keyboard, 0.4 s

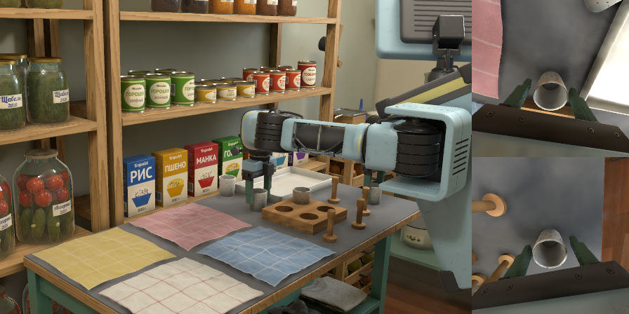R 459 533 1688, 0 100 -1, 65 1 76, 74. L 83 533 1594, 0 100 0, 66 0 75, 73. Base. Camera 575, 1 25 97, 100 -3 0

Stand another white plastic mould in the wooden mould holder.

R> f3 x3 L> d1 f2
